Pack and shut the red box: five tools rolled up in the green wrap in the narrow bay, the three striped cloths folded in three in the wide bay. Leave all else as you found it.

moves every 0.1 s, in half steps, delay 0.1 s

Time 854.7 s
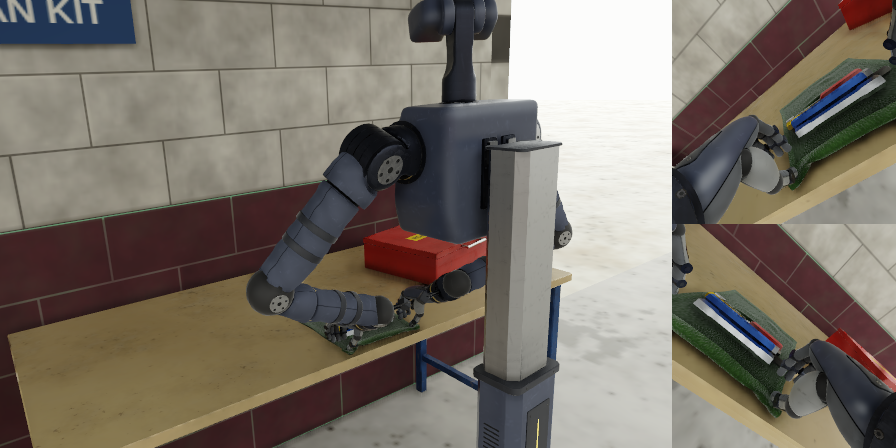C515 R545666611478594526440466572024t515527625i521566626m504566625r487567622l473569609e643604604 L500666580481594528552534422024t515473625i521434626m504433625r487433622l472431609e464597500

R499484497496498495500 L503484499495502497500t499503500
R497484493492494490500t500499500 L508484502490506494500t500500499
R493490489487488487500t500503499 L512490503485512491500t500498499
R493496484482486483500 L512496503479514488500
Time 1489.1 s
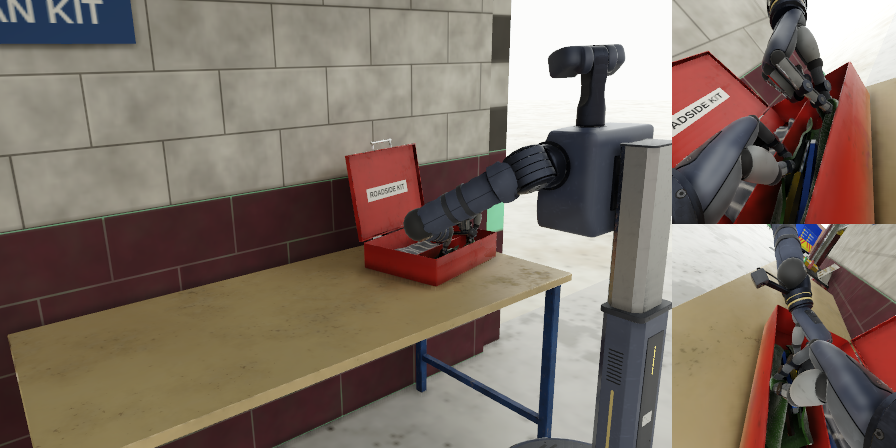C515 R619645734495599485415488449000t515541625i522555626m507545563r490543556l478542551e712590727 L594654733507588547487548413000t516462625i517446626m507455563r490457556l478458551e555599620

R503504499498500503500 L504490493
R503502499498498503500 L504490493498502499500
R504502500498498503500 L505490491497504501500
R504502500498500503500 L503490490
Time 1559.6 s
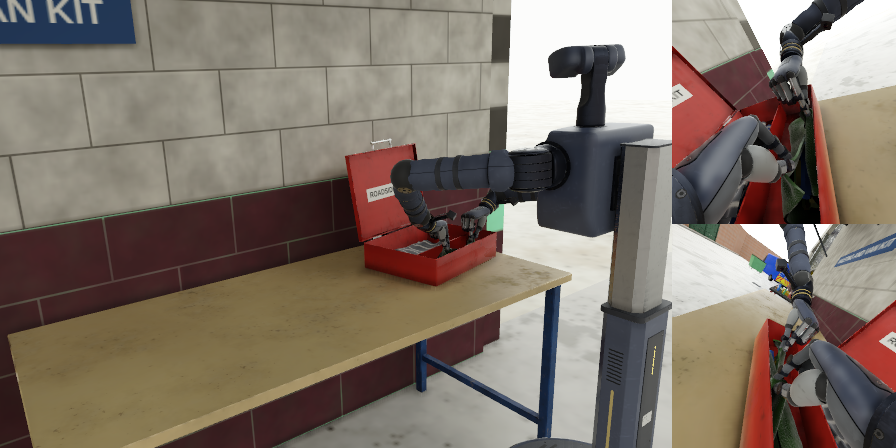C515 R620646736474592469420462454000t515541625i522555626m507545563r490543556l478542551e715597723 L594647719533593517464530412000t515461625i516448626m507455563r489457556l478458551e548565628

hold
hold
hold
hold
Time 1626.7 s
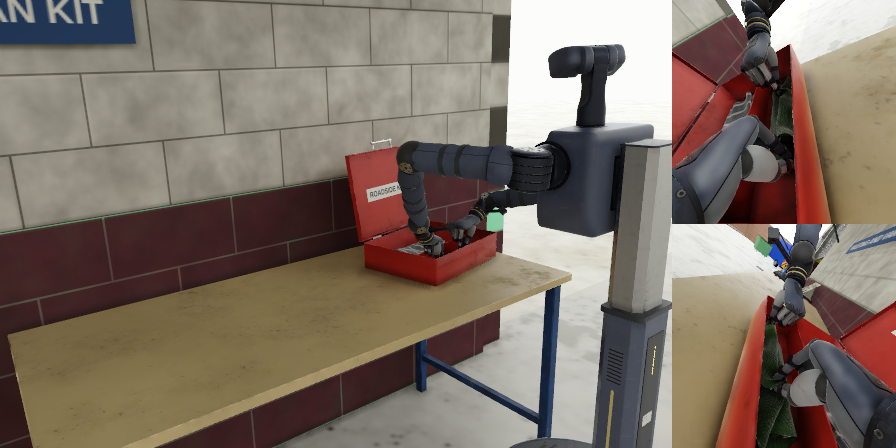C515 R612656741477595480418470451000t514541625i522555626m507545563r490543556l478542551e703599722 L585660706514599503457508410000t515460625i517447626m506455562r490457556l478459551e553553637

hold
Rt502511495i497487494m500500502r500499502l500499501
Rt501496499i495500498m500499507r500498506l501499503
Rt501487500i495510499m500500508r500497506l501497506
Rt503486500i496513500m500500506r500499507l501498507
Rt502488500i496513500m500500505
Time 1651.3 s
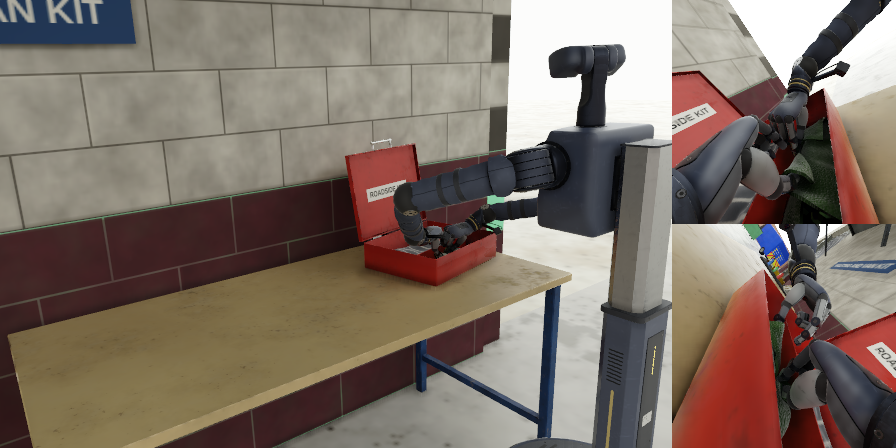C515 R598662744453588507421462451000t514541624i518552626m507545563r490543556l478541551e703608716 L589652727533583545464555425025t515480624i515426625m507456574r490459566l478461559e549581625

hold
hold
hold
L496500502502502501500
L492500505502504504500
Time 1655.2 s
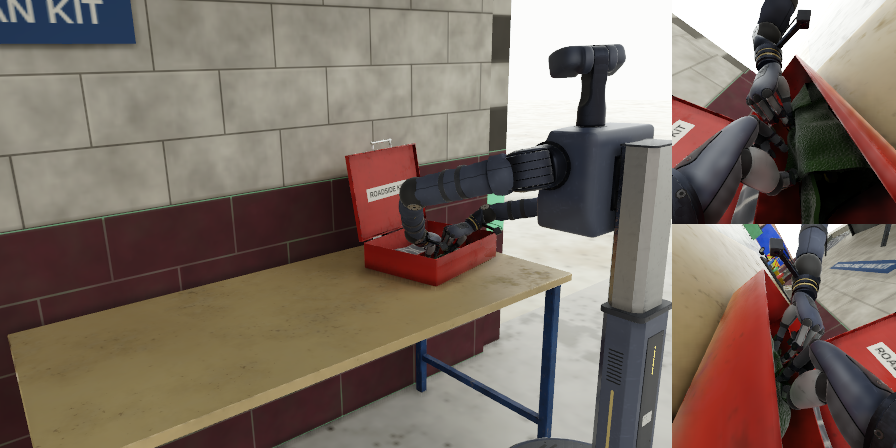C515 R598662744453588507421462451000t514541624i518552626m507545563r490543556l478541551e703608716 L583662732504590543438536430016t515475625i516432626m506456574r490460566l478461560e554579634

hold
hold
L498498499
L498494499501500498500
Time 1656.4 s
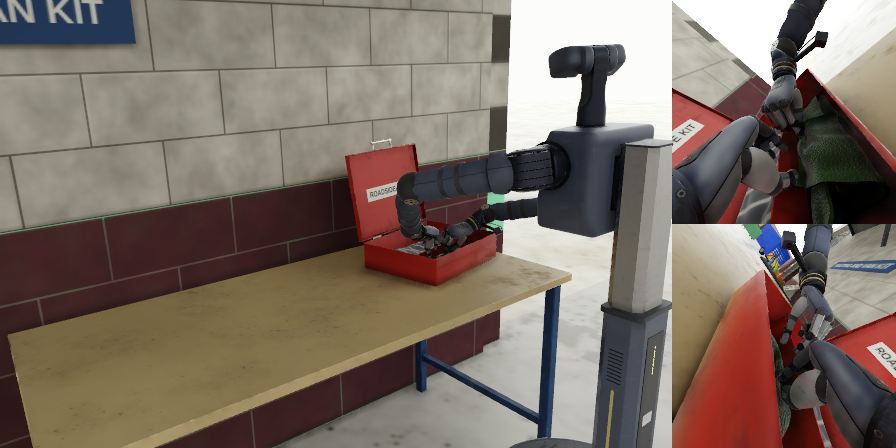C515 R598662744453588507421462451000t514541624i518552626m507545563r490543556l478541551e703608716 L583654731515589543442543431017t515476625i515431626m506456574r490460566l478461560e552575633

L509484493498500487500
L512488491498500487500
L516492489498500487500
L519494488498502487500
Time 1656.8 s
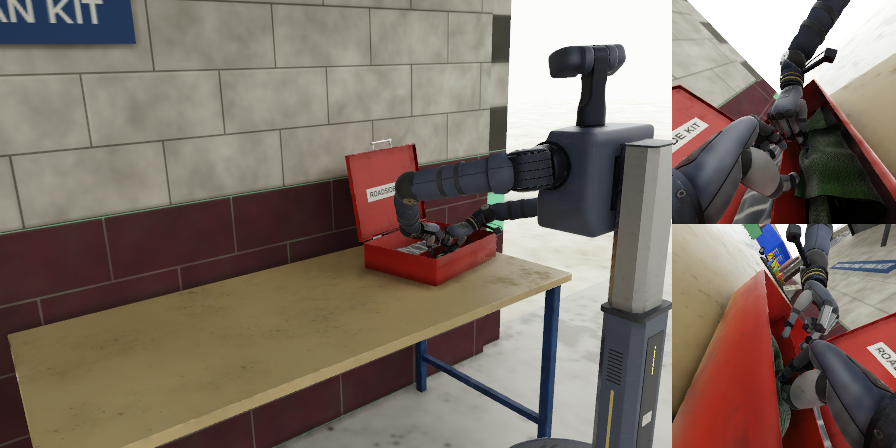C515 R598662744453588507421462451000t514541624i518552626m507545563r490543556l478541551e703608716 L586651729523587543447548430024t515480625i515426626m506456575r490460566l478461560e551574631

L519494488497502489500
L516496489497500489500
L512496491499500490500
L511498493500500493500
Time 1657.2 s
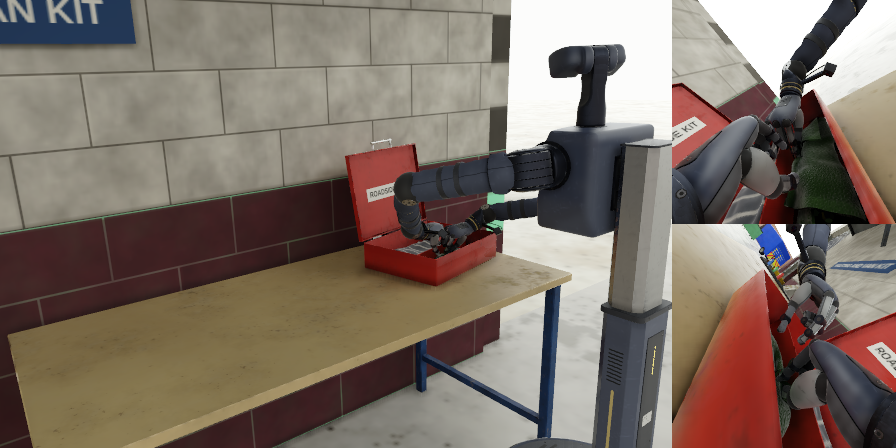C515 R598662744453588507421462451000t514541624i518552626m507545563r490543556l478541551e703608716 L590650727531586541451551430024t515480625i515426626m506456575r490460566l478461560e550575629

L508498495499500495500
hold
hold
hold
R501500498t503515494i502484493m500500501
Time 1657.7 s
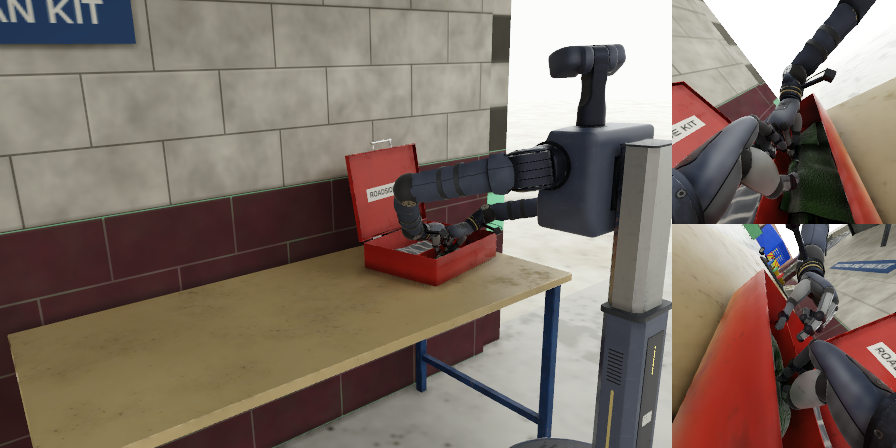C515 R598662744453588507421462451000t514541624i518552626m507545563r490543556l478541551e703608716 L591649726534585541452553429024t515480625i515426626m506456575r490460566l478461560e550575628

R501496498t502504498i500496497m500499505r500498504l500500502
Rt500491500i495509499m500501507r500496506l501498507
Rt500486501i493514500m500499509r500499505l500499505
Rt502485501i496514500m500499507r500500503
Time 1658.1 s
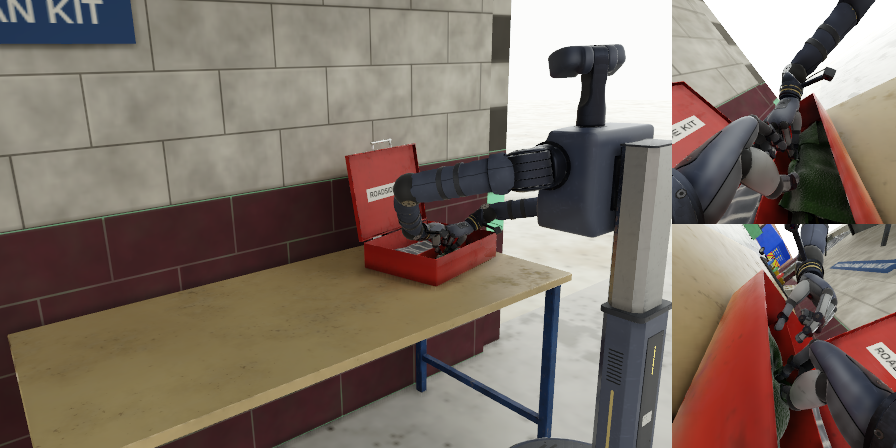C515 R598661743454588507421462451000t513540623i519555625m507545567r490541560l478541554e703608716 L591649726534585541452553430024t515480625i515426626m506456575r490460566l478461560e550575629

Rt501488501i498508500m500500502r500500502l500500502
Ri499502500m500500501r500499503
Rt501493500r500500502
Ri500499500r500500502l501500501
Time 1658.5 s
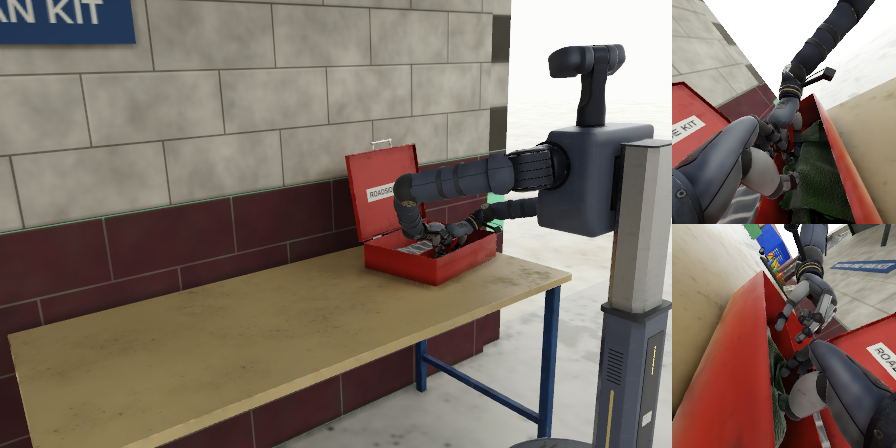C515 R598661743454588507421462451014t514527624i515567625m507544573r490540564l478540558e703608716 L591649726534585541452553430024t515480625i515426626m506456575r490460566l478461560e550575629

hold
Rt501498501i500498500l500499501
Rt501505500i501494499m500500499r500500499l500499500
Rt502512498i502489497m500500497r500500497l500500497
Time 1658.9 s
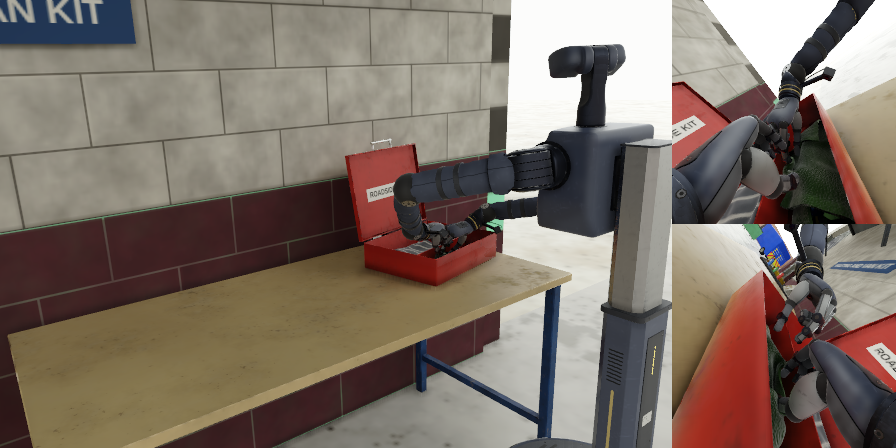C515 R598661743454588507421463451015t514525624i515566625m507544574r490540566l479540559e703607716 L591649726534585541452553430024t515480625i515426626m506456575r490460566l478461560e550575629

Rt502513497i502488496l501500497
Rt502507498i501494498m500500497r500500497
Rt500499501i499501501m500500497r500500497l501501498
Rt500495502i499504502m500500497l501501498
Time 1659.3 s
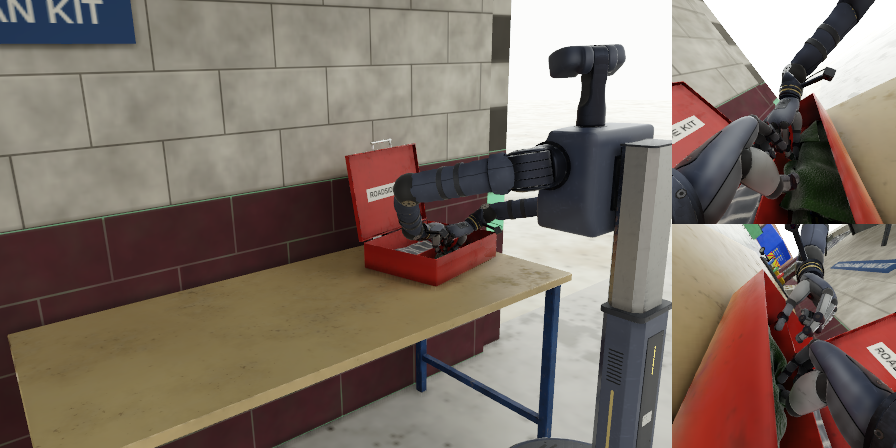C515 R598661744454588507421463451000t515538621i517554622m507544571r490540563l479539557e703608716 L591649726534585541452553430024t515480625i515426626m506456575r490460566l478461560e550575629

Ri499504502m500500497r500501498l500500498
Rl500500499
Rt500498501m499500500r500501500
R503488502498500499500t500498501m499500502r500501502l500500501
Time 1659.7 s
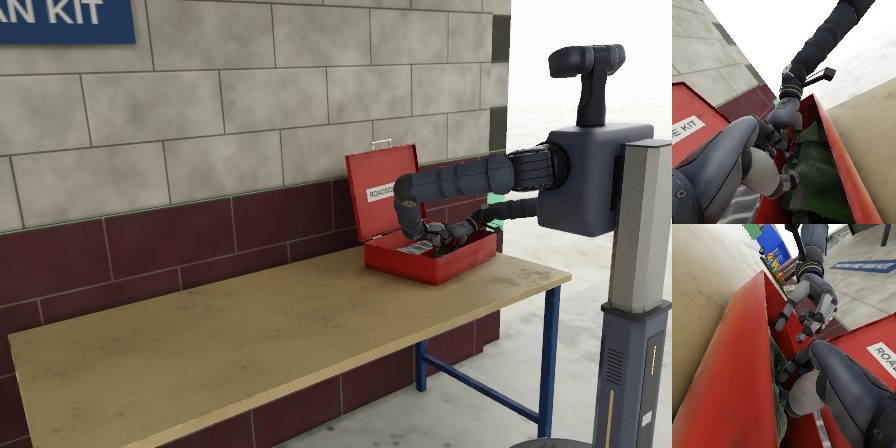C515 R598661743454588507421462451002t515534623i516559624m507544567r490540560l479540554e703608716 L591649726534585541452553430024t515480625i515426626m506456575r490460566l478461560e550575629

R507472504497498498500i500501501m500500503l500500502
R513458510493498496500t501498501m500500503r500500502l500500503e513472522
R520448514490496494500m500500503r500499502
R525444517488496493500t500498500i499503500r500500502l500500502
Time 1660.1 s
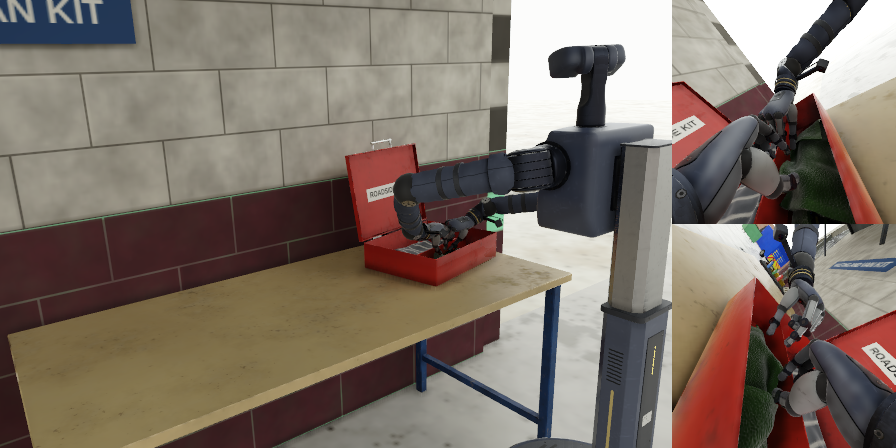C515 R600655745456590503421463451005t515532624i516560625m506544570r490541562l478540557e705605718 L591649726534585541452553430024t515480625i515426626m506456575r490460566l478461560e550575629

R526448518486496492500t500496500i499507500m500500502r500500502l500500502
R532456524488500493500i499506500m500500502r500500502
R538466530492502493500m500500502
R543474533494504494500r500500501l501499501
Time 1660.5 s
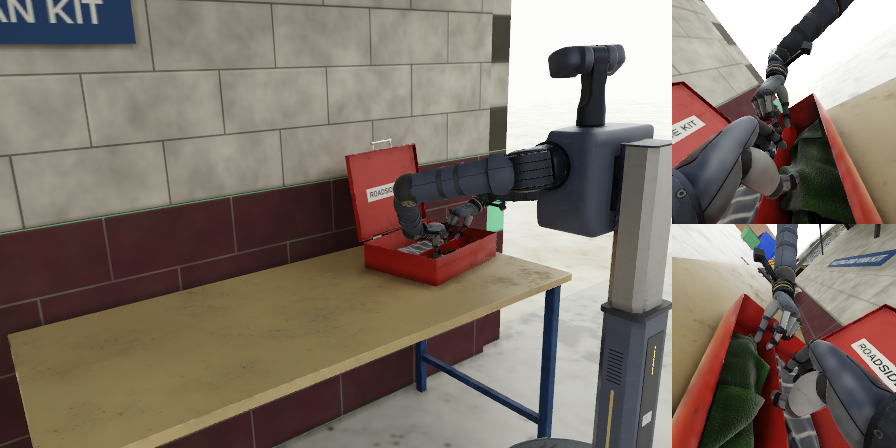C515 R607644749461592494420463454011t515528624i515566625m506544573r490541565l478540559e708598723 L591649726534585541452553430024t515480625i515426626m506456575r490460566l478461560e550575629

R545476534494504494500
R544476535494504494500
R544476535494504494500e519476511
R544478535494506494500e522476511
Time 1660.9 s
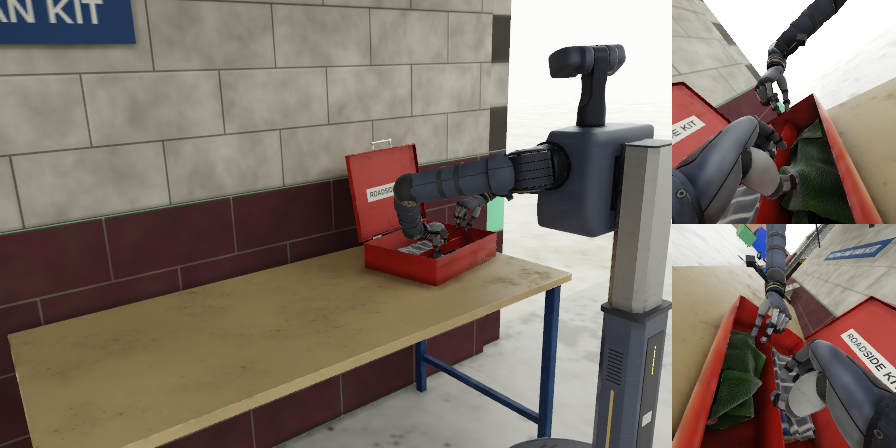C515 R617639756464593491417464458012t515528624i515566625m506544574r490541566l479539560e713594725 L591649726534585541452553430024t515480625i515426626m506456575r490460566l478461560e549575629

R546482537496506495500e521480508 Le501494505
R546486537499506495500
R546488539499506495500
R545490541499506495500
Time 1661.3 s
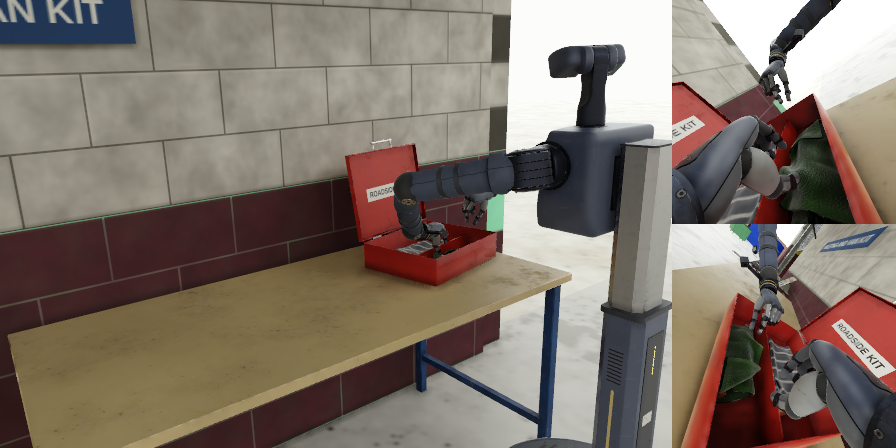C515 R627635764468594491414467462012t515528624i515566625m506544574r490541566l479539560e717590726 L591649726534585541452553430024t515480625i515426626m506456575r490460566l478461560e550574629

R544490540499506495500
R541492536498504496500
R537492531498504496500
R528494524499504497500
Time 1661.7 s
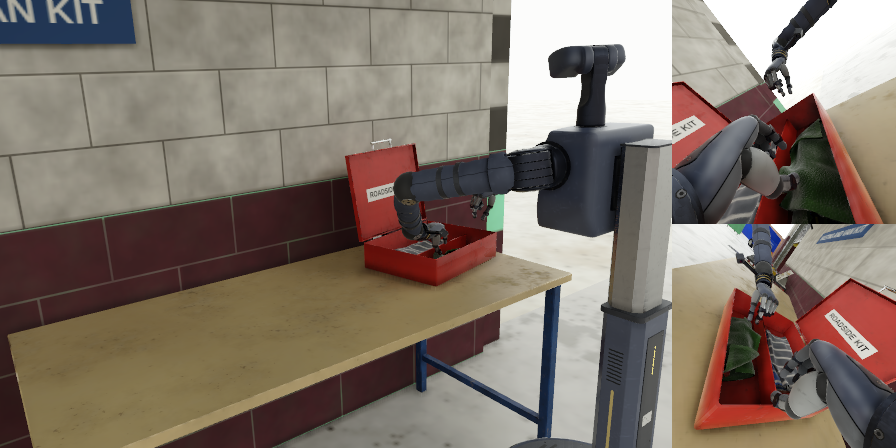C515 R637633773470595490411469467012t515528624i515566625m506544574r490541566l479539560e719587727 L591649726534585541452553430024t515480625i515426626m506456575r490460566l478461560e550574629

R520496517499504497500
R511498509
hold
R500500500
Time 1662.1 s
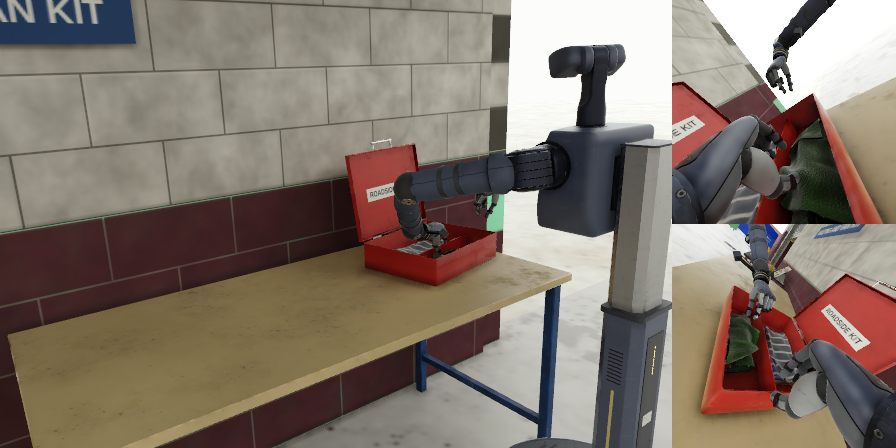C515 R641633776471595490410470469012t515528624i515566625m506544574r490541566l479539560e720586728 L591649726534585541452553430024t515480625i515426626m506456575r490460566l478461560e550574629

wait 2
L502500504502498501500
L506500510501496503500
L510502518501496503500
L512502523501494503500
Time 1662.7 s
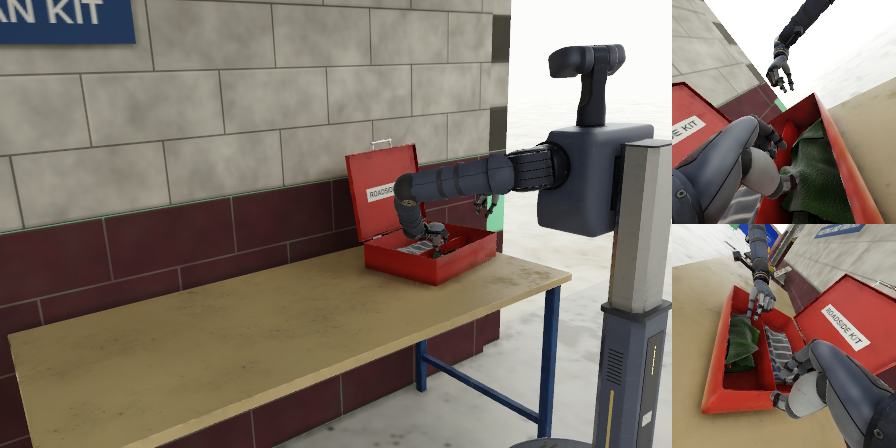C515 R641633776471595490410470469012t515528624i515566625m506544574r490541566l479539560e719586728 L591649727532585542453552429024t515480625i515426626m506456575r490460566l478461560e550575629

L513504524502494504500
L513504524502492504500
L511502525502492504500
L512502523502494504500
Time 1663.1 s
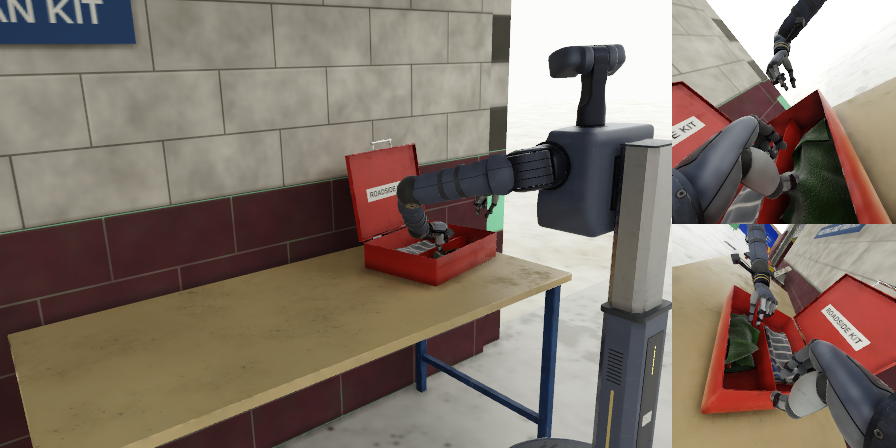C515 R641633776471595490410470469012t515528624i515566625m506544574r490541566l479539560e719586728 L594650733528585544455552427024t515480625i515426626m506456575r490460566l478461560e552578631

L513502524502494504500
L512502526502492504500
L512504526502492504500
L513504524503492502500
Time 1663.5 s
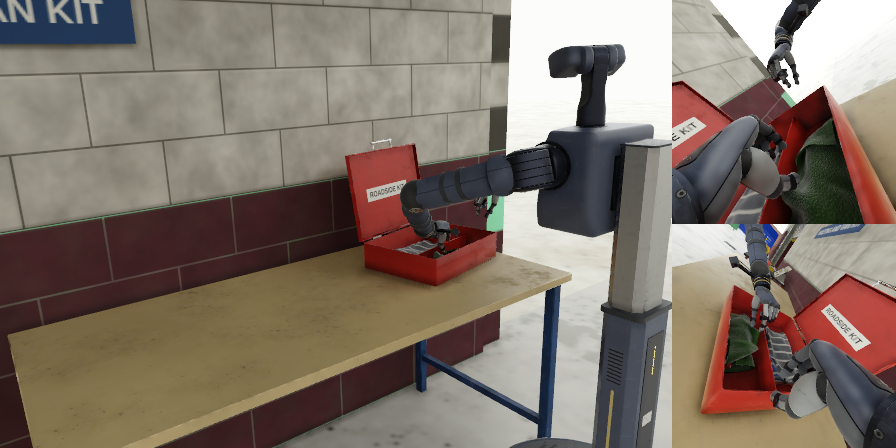C515 R641633776471595490410470469012t515528624i515566625m506544574r490541566l479539560e719586728 L597651738524585546457552426024t515480625i515426626m506456575r490460566l478461560e555582634

L512506523
L512508523502498501500
L513510522
L514512520
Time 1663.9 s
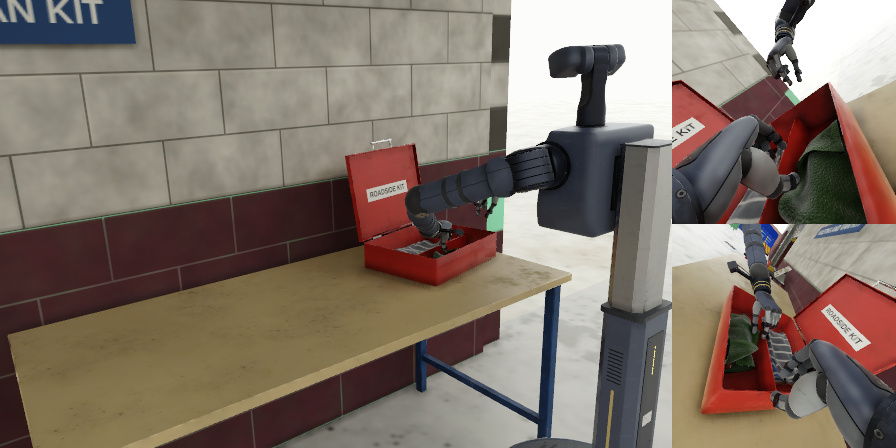C515 R641633776471595490410470469012t515528624i515566625m506544574r490541566l479539560e719586728 L599652744521585549460553425024t515480625i515426626m506456575r490460566l478461560e559586637

L514514520
L514514520
L513512522
L514508520
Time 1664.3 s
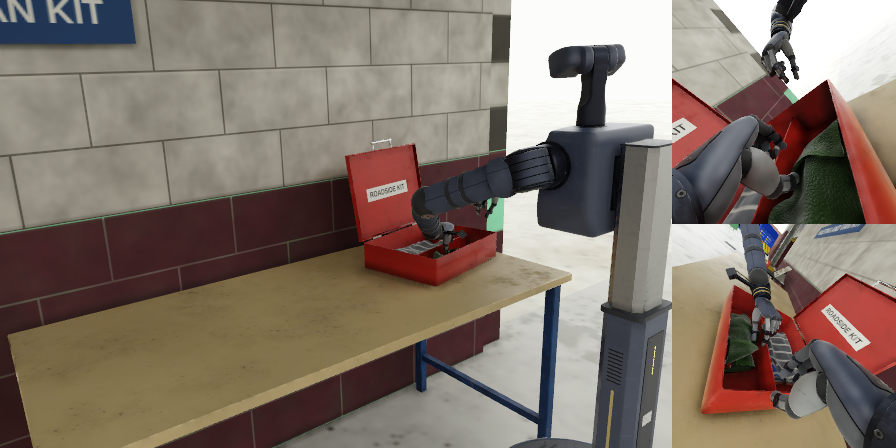C515 R641633776471595490410470469012t515528624i515566625m506544574r490541566l479539560e719586728 L602655748521585549459553425024t515480625i515426626m506456575r490460566l478461560e564588641

L511506513
hold
hold
hold
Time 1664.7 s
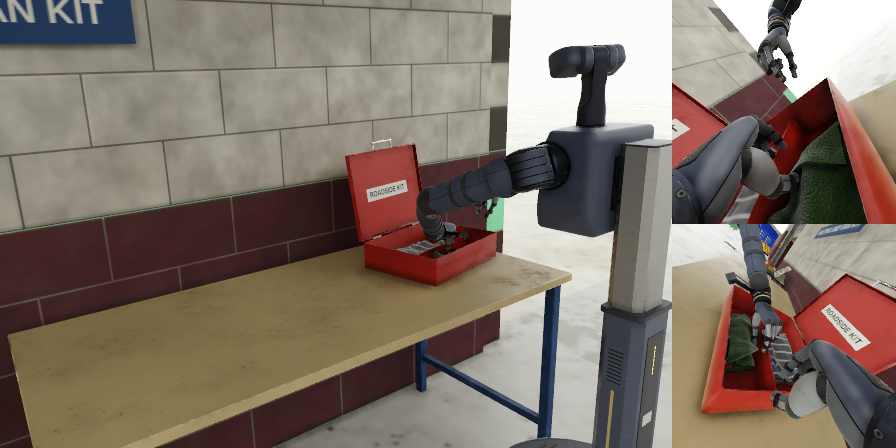C515 R641633776471595490410470469012t515528624i515566625m506544574r490541566l479539560e719586728 L604656751521585549459553425024t515480625i515426626m506456575r490460566l478461560e568589644

hold
L503502502
L506504506
L508504510
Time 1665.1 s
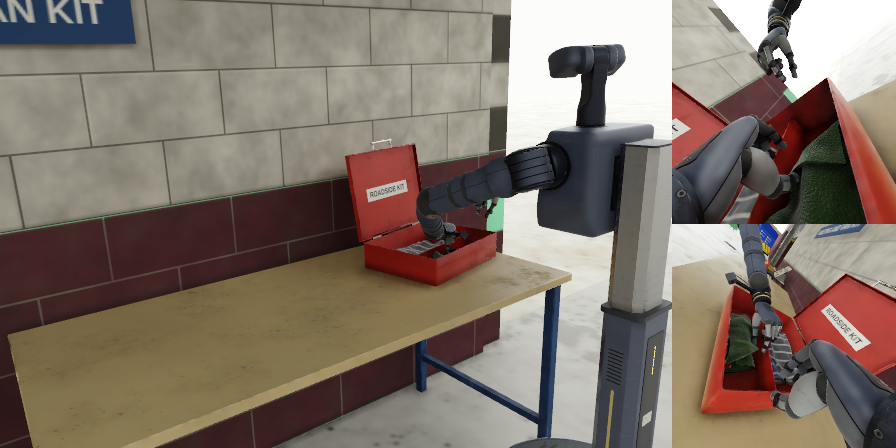C515 R641633776471595490410470469012t515528624i515566625m506544574r490541566l479539560e719586728 L604657751521585549460553425024t515480625i515426626m506456575r490460566l478461560e568589644

L510504511
L513504510
L512502512
L513498513
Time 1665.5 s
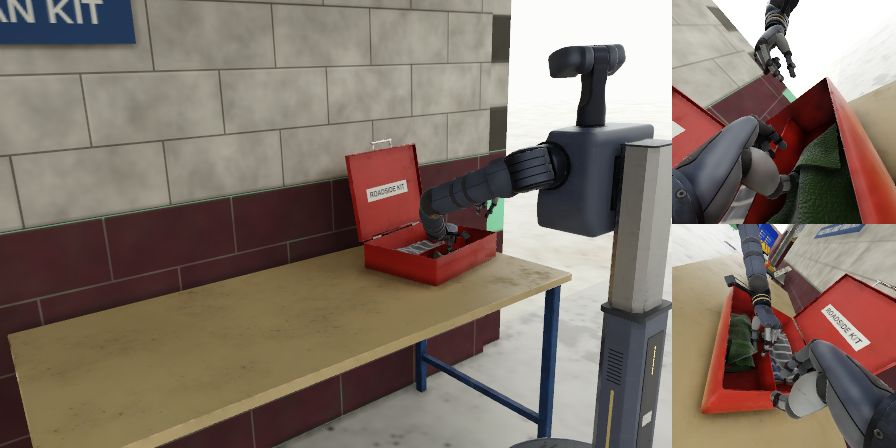C515 R641633776471595490410470469012t515528624i515566625m506544574r490541566l479539560e719586728 L607658753521585549460553425024t515480625i515426626m506456575r490460566l478461560e571590646

L512498512500498500500
L514498511503496499500
L514498511503494499500
L513498510503494499500
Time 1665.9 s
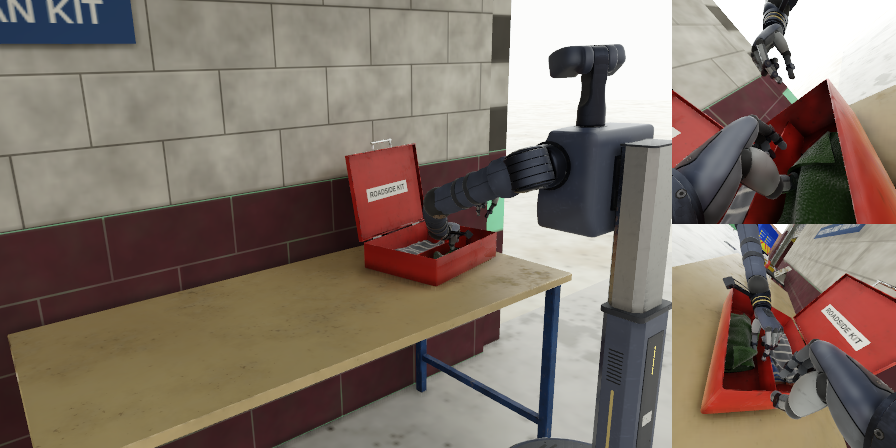C515 R641633776471595490410470469012t515528624i515566625m506544574r490541566l479539560e719586728 L610657756520584550461553425024t515480625i515426626m506456575r490460566l478461560e574591648

L513498510504494498500
L513498510505494499500
L514498511505494499500
L513498510504494498500
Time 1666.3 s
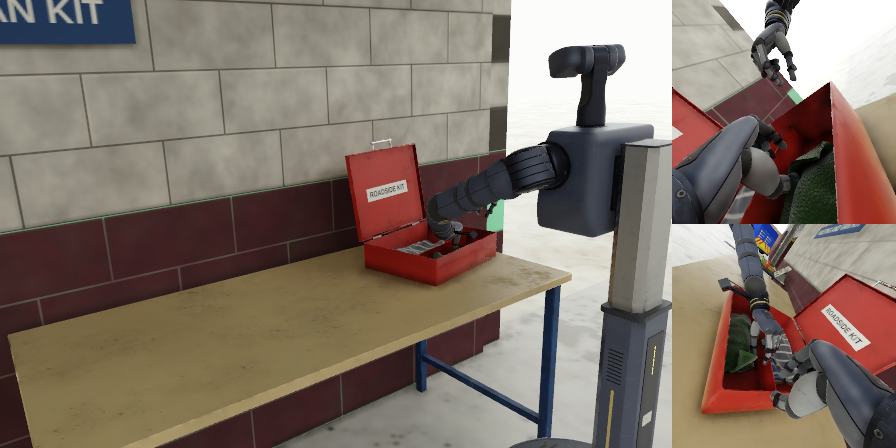C515 R641633776471595490410470469012t515528624i515566625m506544574r490541566l479539560e719586728 L612657758519583553465556425024t515480625i515426626m506456575r490460566l478461560e577595647

L509498508504494498500
L507498504
L505498503
L503500502500498500500
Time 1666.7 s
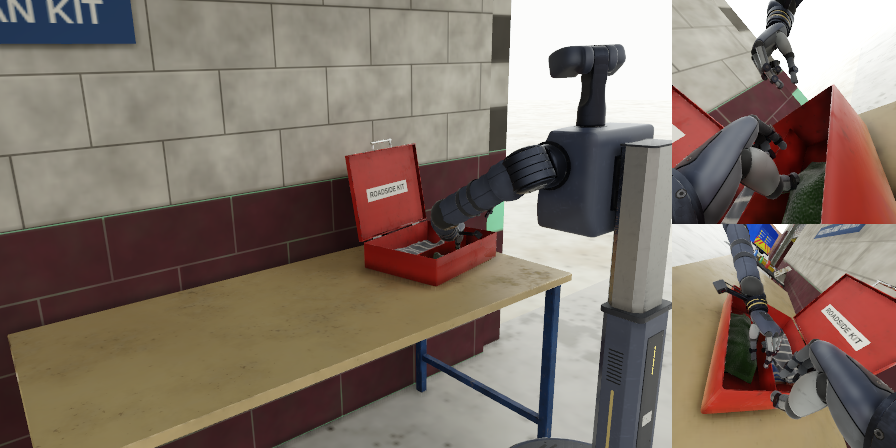C515 R641633776471595490410470469012t515528624i515566625m506544574r490541566l479539560e719586728 L615656760518581555468558425024t515480625i515426626m506456575r490460566l478461560e579599646

hold
hold
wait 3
L498498499
hold
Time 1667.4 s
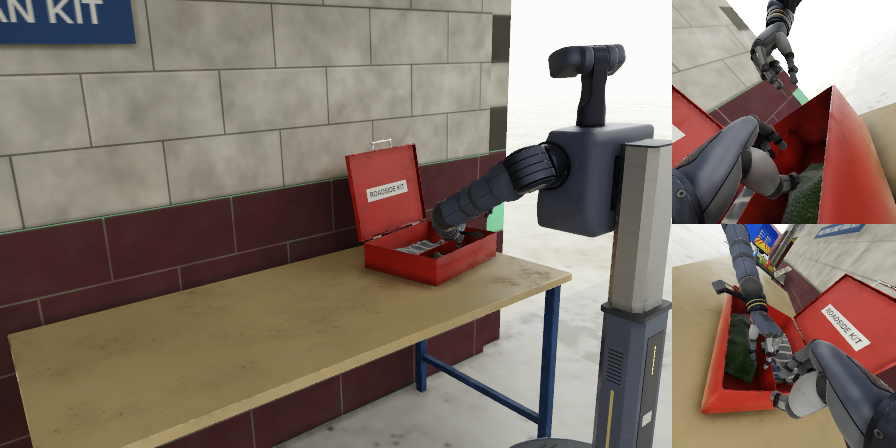C515 R641633776471595490410470469012t515528624i515566625m506544574r490541566l479539560e719586728 L615657761518581555469558425024t515480625i515426626m506456575r490460566l478461560e580600646

hold
hold
L494482494
L486464485500502500500
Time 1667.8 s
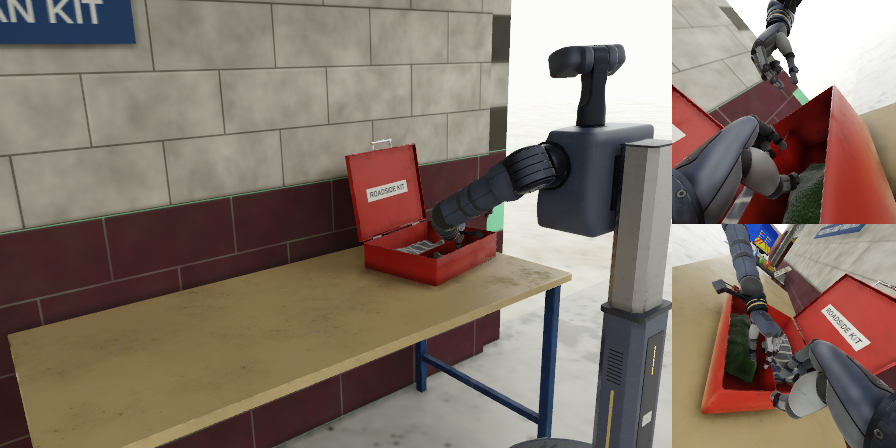C515 R641633776471595490410470469012t515528624i515566625m506544574r490541566l479539560e719586728 L615656760518581555469558425024t515480625i515426626m506456575r490460566l478461560e579600646

L472458472498506499500
L464460458496512500500
L458464449494516499500
L456470446492518498500t500493500i500506500
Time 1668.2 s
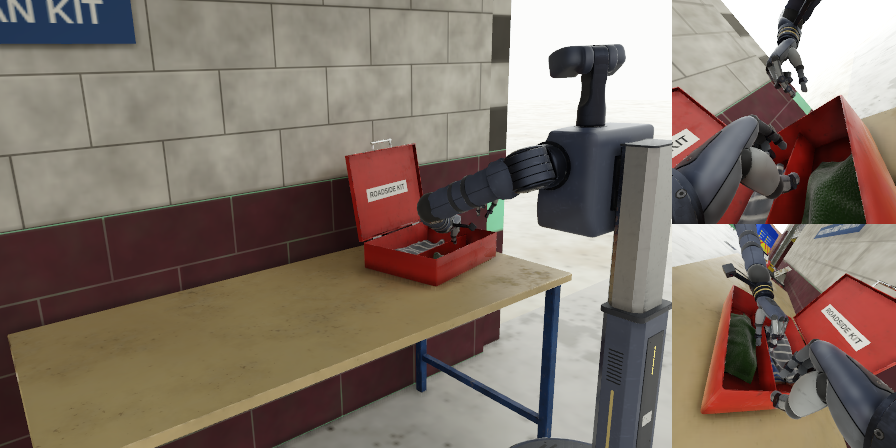C515 R641633776471595490410470469012t515528624i515566625m506544574r490541566l479539560e719586728 L609647753521582553464557426024t515480625i515426626m506456575r490460566l478461560e568592642

L452474444492518498500i500507500
L450476443494516499500t500494500i500507500
L450484443494512499500t501493498i501507498m500500499r500500499l501500499
L448492443497508498500t500499500i500502500m499500500r500500499l501500500
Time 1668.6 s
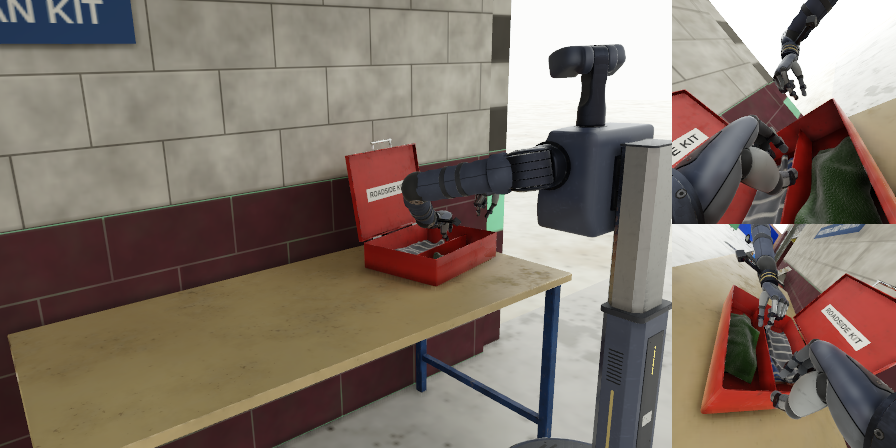C515 R641633776471595490410470469012t515528624i515566625m506544574r490541566l479539560e719586728 L598642741527584546456554428014t515473625i515433626m506456574r490460566l478461560e556576638

L445496444498506496500i500499500r499500500e469466465
L445496444r500500501
L447496445498506499500
L447498445498506499500m501500500
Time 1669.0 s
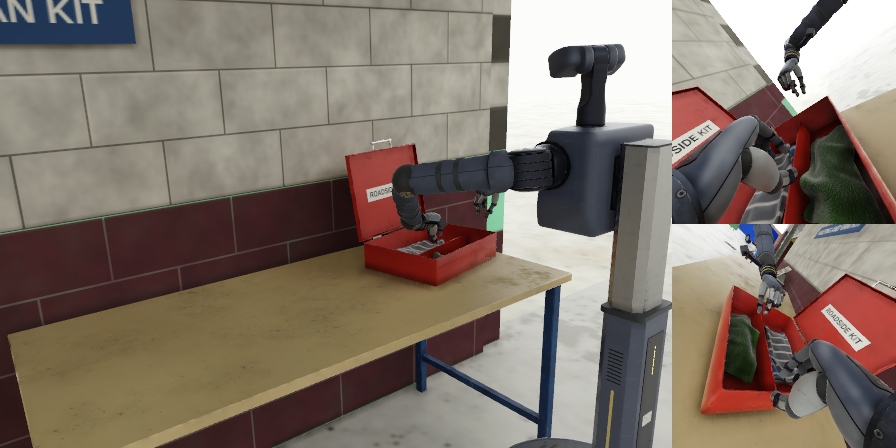C515 R641633776471595490410470469012t515528624i515566625m506544574r490541566l479539560e719586728 L587641729530584544455554429013t515473625i516434625m506456574r490460566l479461560e549569629

L447496445498506499500
L448498446498506499500
L452498451499504497500
L458498457499504497500e485498463
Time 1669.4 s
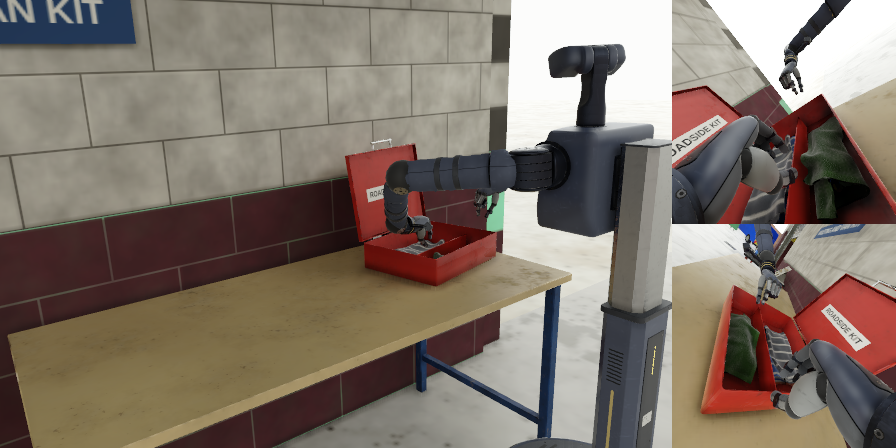C515 R641633776471595490410470469012t515528624i515566625m506544574r490541566l479539560e719586728 L575640717533585542452553430013t515473625i515434625m507456574r490460566l479461560e544565621

L468498467e489502472
L478498478498502499500e492504482
L490498489
hold
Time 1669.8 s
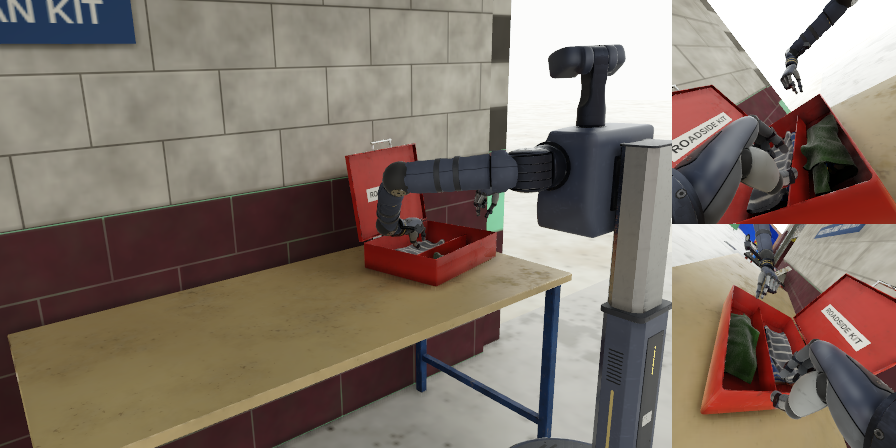C515 R641633776471595490410470469012t515528624i515566625m506544574r490541566l479539560e720586728 L569640710535584541451554431013t515473625i515434625m507456574r490460566l479461560e541564614

hold
R500498500
R500490500e501484503 L500492500e502490501
R500476500e501470503 L500476500e500476500
R500460500e502462501 L500460500e500462500
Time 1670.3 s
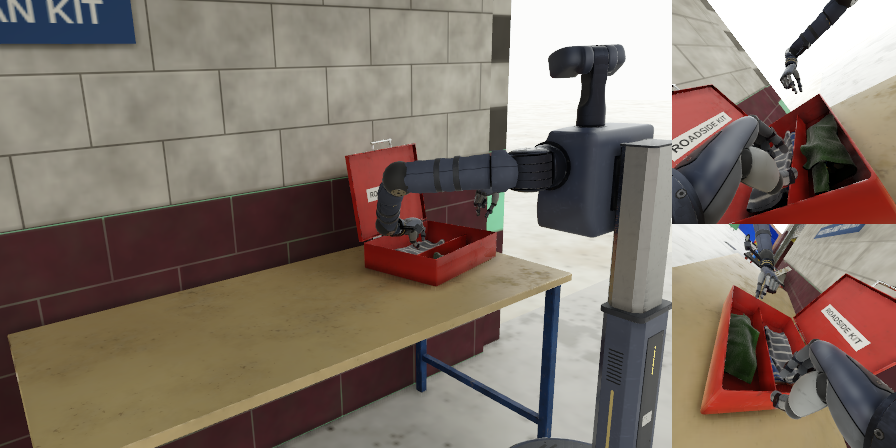C515 R641632776472595490410470469012t515528624i515566625m506544574r490541566l479539560e720585728 L569639711535584541451554431013t515473625i515434625m507456574r490460567l479461560e541564614

R501450498e502460501 L501450498e499454497
R501450498e502458501 L501452498e499454497
R499460497e500460500 L500458500e500460500
R498462499e498460499 L500462500e500462500
